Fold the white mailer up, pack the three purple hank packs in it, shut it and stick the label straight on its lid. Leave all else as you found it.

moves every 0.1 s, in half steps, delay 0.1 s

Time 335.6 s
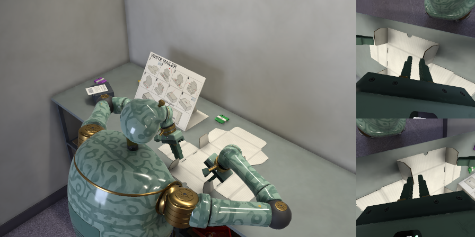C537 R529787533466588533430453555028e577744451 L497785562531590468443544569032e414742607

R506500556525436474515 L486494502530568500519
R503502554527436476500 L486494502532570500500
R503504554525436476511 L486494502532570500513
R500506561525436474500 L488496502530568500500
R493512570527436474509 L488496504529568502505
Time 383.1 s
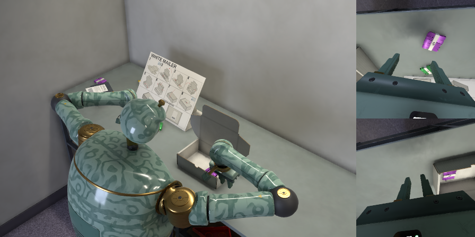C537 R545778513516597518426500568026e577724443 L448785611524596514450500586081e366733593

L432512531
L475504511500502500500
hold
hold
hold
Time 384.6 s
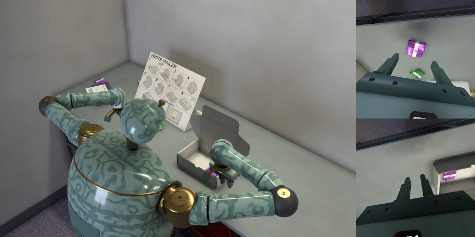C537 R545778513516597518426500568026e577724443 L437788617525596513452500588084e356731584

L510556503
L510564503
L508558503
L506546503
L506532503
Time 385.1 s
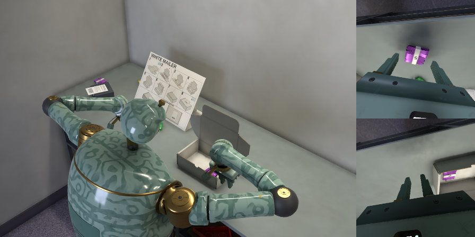C537 R545778513516597518426500568026e577724443 L440801617524596513452500588084e360734588

L502518502
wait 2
L500498498500500500460
L500498498500500500460
L500498500500500500460
L500498500
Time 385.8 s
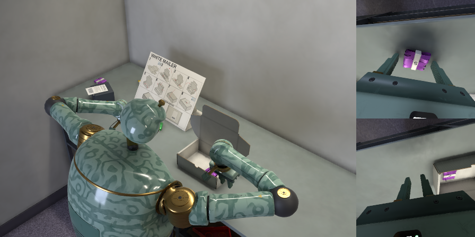C537 R545778513516597518426500568026e577724443 L440805618524596513452500588084e360734588

hold
L500500500500500500482
hold
L500500498
hold
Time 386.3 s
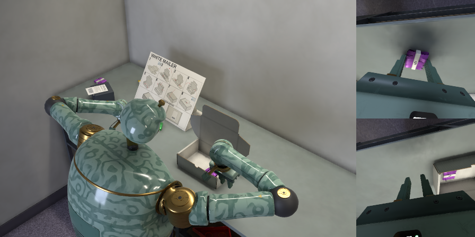C537 R545778513516597518426500568026e577724443 L440805618524596513452500588047e361734588

hold
hold
L500500500500500500495
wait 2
L504460497
L511424494
L536418481500496500500
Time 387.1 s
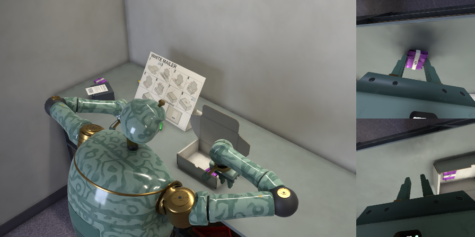C537 R545778513516597518426500568026e577724443 L441800617525596513452500588045e360733588

L562436467500492500500
L589452456500490502500
L608462447500488500500e595506564
L615468442500488500500e612498564
L615468442500488500500e625490556
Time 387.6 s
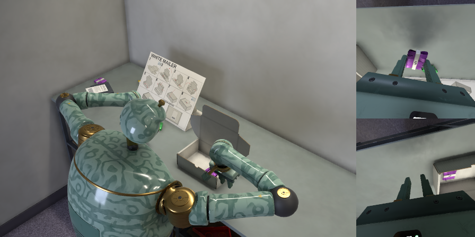C537 R545778513517597517427500568026e577724444 L461785607523596515445500583045e380734601

L615470440500486500500
L615474438500486498500
L614478436500486498500
L612484436502486498500
L614490434502486500500
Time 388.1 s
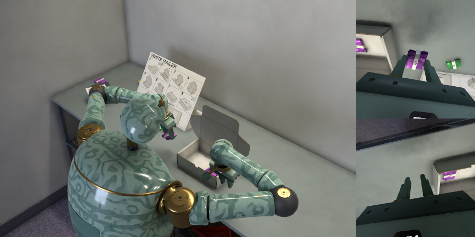C537 R545778513517597517427500568026e577724444 L488779592521596517436500577045e409731608

L614496432500488498500
L614498430500488498500
L604498435500488498500
L567498459500492498500
L524500485
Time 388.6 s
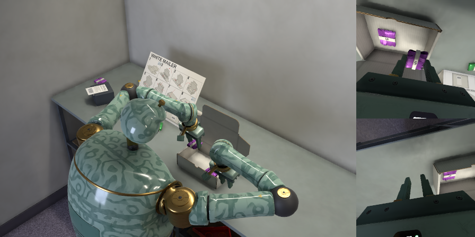C537 R546778513517597518427500568026e577724444 L520778573518596521427499568045e449724598

hold
hold
hold
L500498498
L500514500
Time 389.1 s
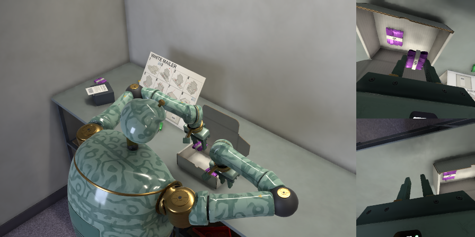C537 R546778513516597518426500568026e577724443 L521778573518596520427500568045e449725598

L504542501
L506564503
L507572505
L503572504
L501570504
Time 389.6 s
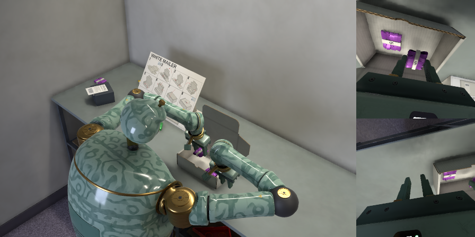C537 R546778513516597518426500568026e577724443 L522792574518596520427499568045e450735598

L503560504
L502544502
L500526500500500498527
hold
hold
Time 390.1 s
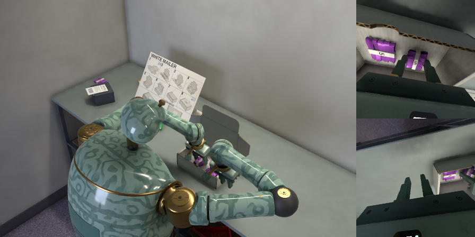C537 R545778513516597518426500568026e577724443 L523804574519596520426500568068e450742598

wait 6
L498500500
hold
hold
hold
L497470496
L497440496
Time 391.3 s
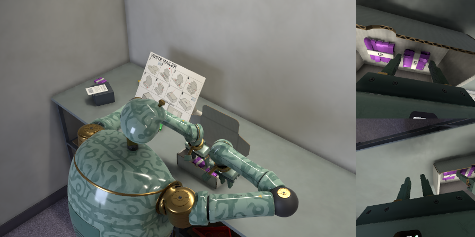C537 R545778513516597518426500568026e577724443 L523804574519596520426500568072e449741598

L495422495
L495420495500498502500e500454502
L495416495e502450500
L495420495
L497448496
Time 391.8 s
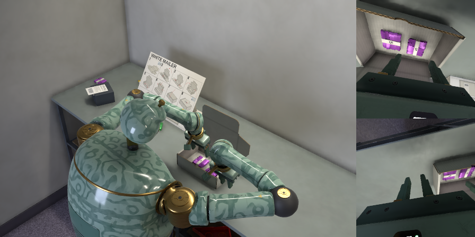C537 R545778513516597518426500568026e577724443 L522783573518596521426500567072e449727598

L498480498
hold
hold
hold
B500504500
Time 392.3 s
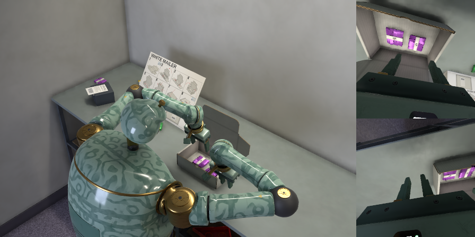C537 R545778513516597518426500568026e577724443 L521779573518596521426500567072e449726598

B501512500
B502521501
B503530501
B503538501
B504545501
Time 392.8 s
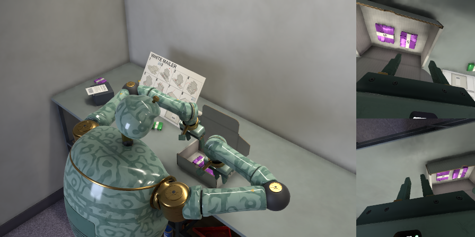C537 R539778520516597518426500568026e572724450 L515779581518596521426499567072e444726604

B504552502
B505558502
B505563502
B506566503
B506570503
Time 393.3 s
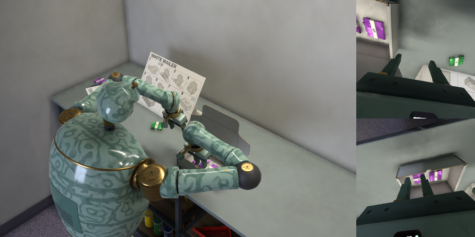C537 R519778543516597518426500567026e554724472 L494779603518596521425499567072e424726625

B506572502
B506573502
B506572503
B506571503
B506568502
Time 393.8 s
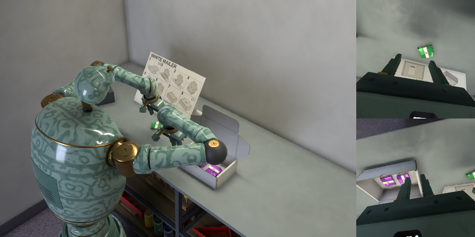C537 R491778576516597518425500566026e524724507 L465779635518596521425500566072e392726659

B506564502
B505559502
B505554502
B504548502
B504541502
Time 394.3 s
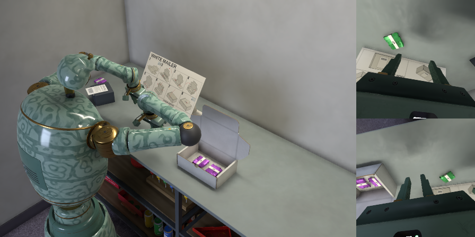C537 R470778599516597518425500566026e503724530 L444779658518596521424500565072e371726682

B503533501
B502524500
B501516500
hold
hold
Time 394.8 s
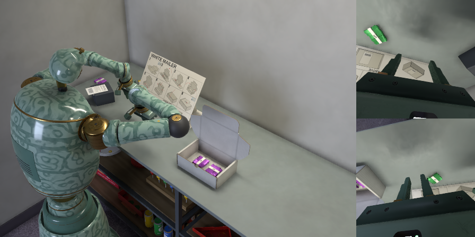C537 R462778608516597518425500566026e496724539 L436779667518596521424500565072e363726690

hold
hold
R498498500
hold
hold
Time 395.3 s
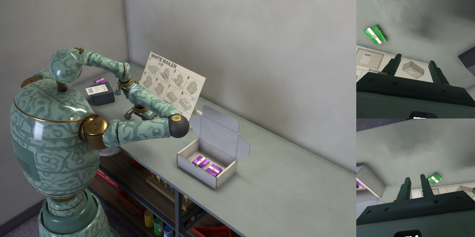C537 R462778607516597518425500566026e496724539 L436779667518596521424500565072e363726690

L470494544500478500500
L438490591502456500503
L421488614502448500500
L420488612502448500504
L422488611502446502500
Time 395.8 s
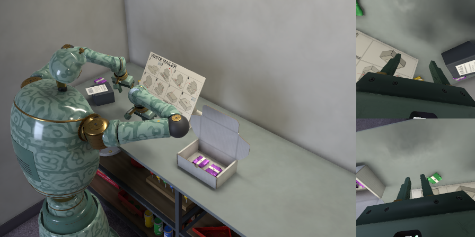C537 R462778607516597518425500566026e496724539 L422777688510596526407500536076e348722695

L422490611502446502500
L422492609502446500500e439498508
L422496609502446500503e448508507
L424508607502448502500e454508504
L426520607502448502500e464512503
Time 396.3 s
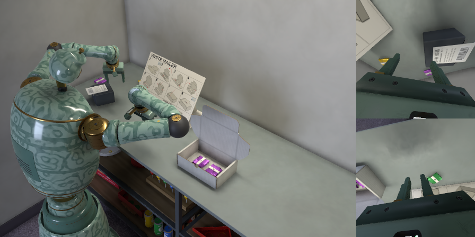C537 R462778607516597518425500566026e496724539 L404775714497596529400499492079e335721697

L426524607504446499500
L423528605504446501503
L423530605502448502500
L425530605502448500500
L427528605504448499500
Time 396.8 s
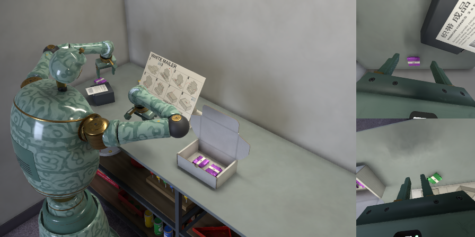C537 R462778607516597518425500566026e496724539 L383783745482596524418499443082e329726698

L432526596504452501500
L458516560504470501500
L487506522502488500503
hold
L502498498502502500500
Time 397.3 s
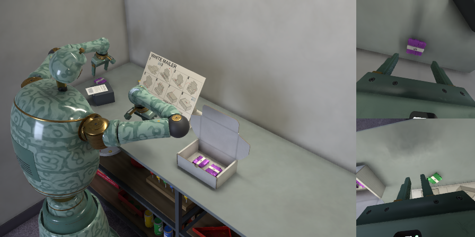C537 R462778607516597518425500566026e496724539 L374787759477595520434500425085e334730698

hold
hold
hold
L499528504500504500500
L497558508500506500500
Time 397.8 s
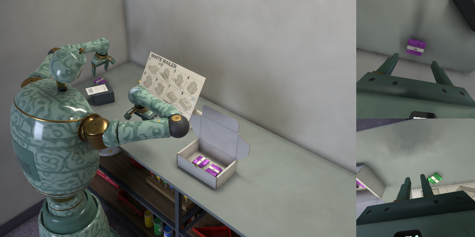C537 R462778607516597518425500566026e496724539 L374789759477595521433500426085e334731698

L495570509
L493560507500502500500
L493544505500502500500
L493532505
L496518503
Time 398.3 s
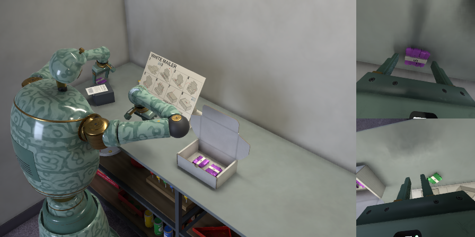C537 R462778607516597518425500566026e496724539 L372804761477595521431500427085e336738698

hold
hold
L500498498500500500460
L500498500500500500460
L500498500500500500476
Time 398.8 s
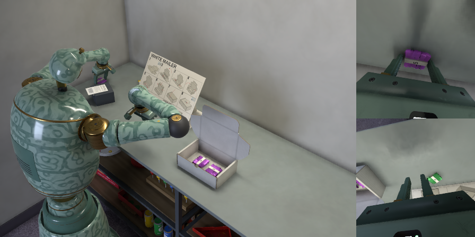C537 R462778607516597518425500566026e496724539 L372805762477595521431500427055e336739698

hold
hold
hold
hold
hold
L500464498500500500496
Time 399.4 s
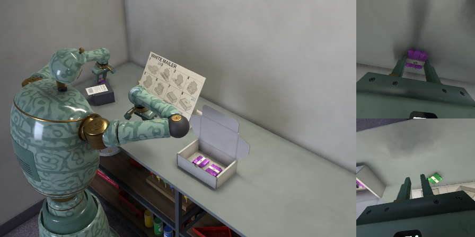C537 R462778607516597518425500566026e496724539 L372805762477595521431500427045e336739698

L503430494500502500500
L513418478500508500500
L523428461500516500500e472456502
L536436441498524500500
L546442425498530500500
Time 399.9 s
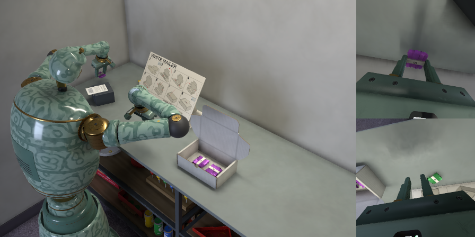C537 R462778607516597518425500566026e496724539 L375790757479595523427500432044e331731698

L551446416498534500500
L555448412498536500500
L557450412496536501500
L553452416496534501500
L533470447498522500500
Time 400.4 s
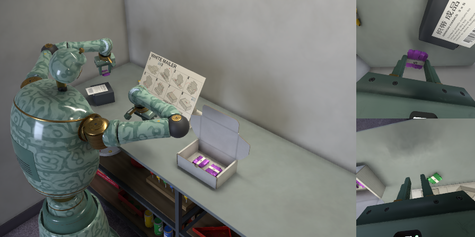C537 R462778607516597518425500566026e496724539 L388776736486595528410500457044e327723698

L511488478
hold
hold
hold
B500496500
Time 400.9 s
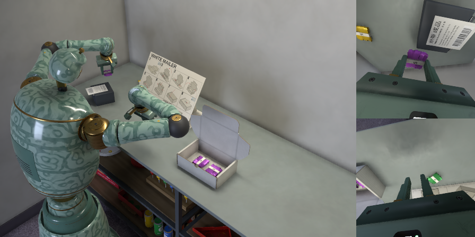C537 R462778607516597518425500566026e496724539 L392772729489595528406499466044e327720698

B500490500
B499482500
B499475500
B499468500
B499462499
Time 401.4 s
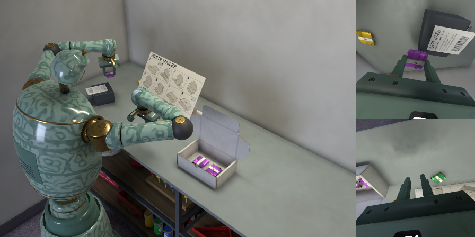C537 R467778603516597518425500566026e500724534 L397772725489595528406499466044e332720693

B499456499
L502498498 B499450500
B499446500
B498442499
B498438499
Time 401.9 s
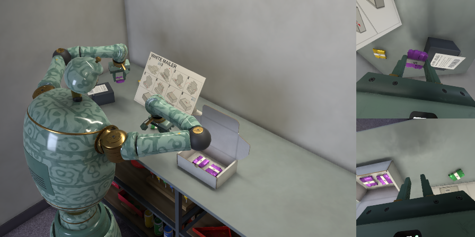C537 R486778584516597518425500566026e522724513 L417772706489595528406499466044e355720672

B498435500
B498434500
B498433499
B499433499
B499434499
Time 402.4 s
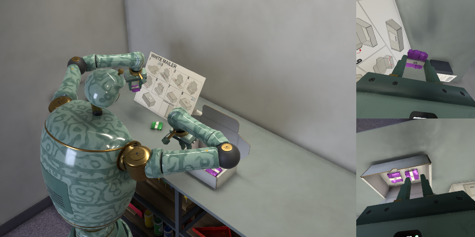C537 R511778560516597518425500566026e547724489 L442772682489595528406499466044e380720648

B498436499
B498438499
B498441500
B499446500
B499451500
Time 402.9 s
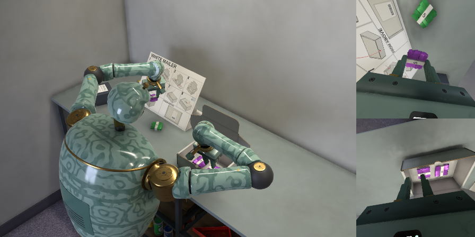C537 R533778538516597518425500566026e566724470 L464772661489595528406499466044e399720630

B499456499
B499461499
B499468500
B499475500
B499483500
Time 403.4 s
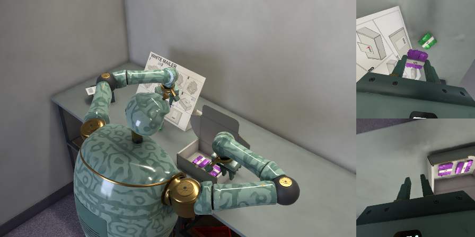C537 R549778523516597518425500566026e582724454 L480772645489595529406499467044e415720614

B500490500
hold
hold
hold
hold
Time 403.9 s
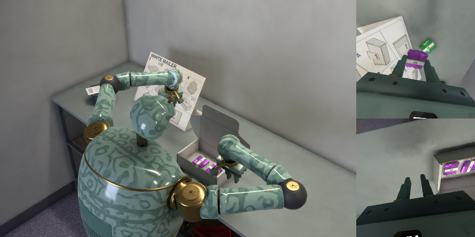C537 R552778520516597518425500566026e585724451 L483772642489595528406499467044e419720611

hold
hold
hold
L505492445500518500500
L512484391498534500500
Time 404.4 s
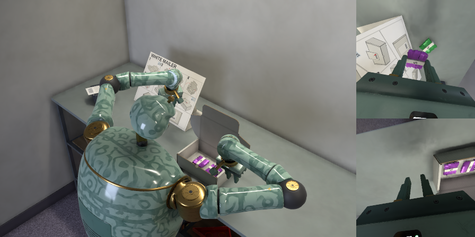C537 R552778520516597518425500566026e585724451 L483772642489595528405499467044e419720611

L514478365498542500500
L516480365496542501500
L516484367496542501500
L519484368496542501500
L534490376498542500500
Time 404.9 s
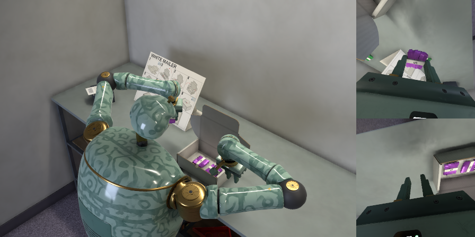C537 R552778520516597518425500566026e585724451 L487768608501595530400499505044e416716610

L555502388498542500500
L582516404496544501500e598510493
L600526418496544501500e610530489
L611532424498544498500
L613532426497544496500
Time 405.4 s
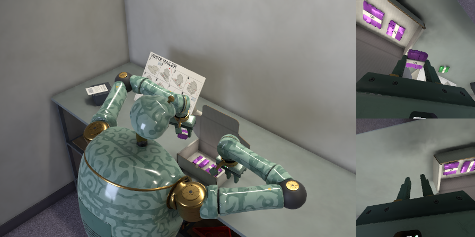C537 R552778520516597518425500566026e585724451 L505771582510596526409498542044e437715608

L615532424498544498500
L605530429498540498500
L568520452500526498500
L526508480
hold
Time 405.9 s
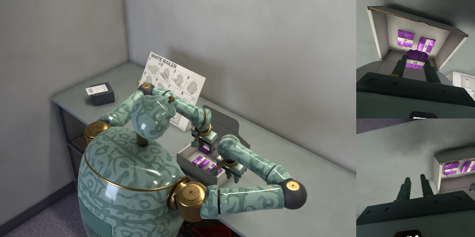C537 R553778520516597518425500566026e585724451 L529778566518596521426499567044e461724599

L500498500
Le502510500
hold
hold
L500526502
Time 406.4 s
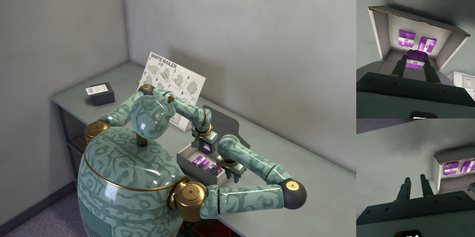C537 R552778520516597518425500566026e585724451 L529778566518596520426500567044e462726599

L501554504
L503568504
L503568504500502498500
L502570502
L502566502500500498528
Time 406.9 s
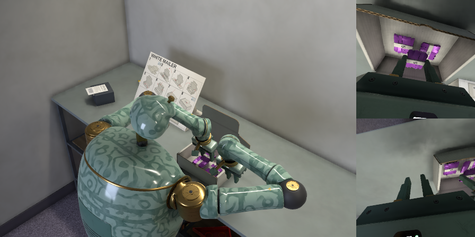C537 R552778520516597518425500566026e585724451 L530794567519596520427500568044e461737599

L500542502
hold
hold
hold
hold
R495472521497478490503 L498458498
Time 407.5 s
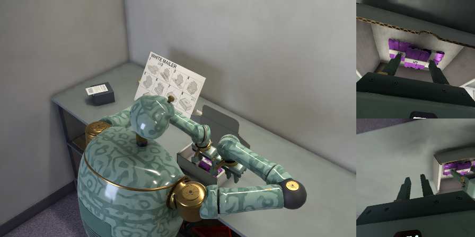C537 R552778520516597518425500566026e585724451 L530800568519596520426500568072e461741599

R490444542493454481507 L494416497500500502495
R485430552491444477500 L482404502498500502500
R485432552491444477503 L467422512496500503483e472450516
R487432554491444477500 L442454532495500505500e443476530
R487434554491446477504 L418484549493500507484e417496540
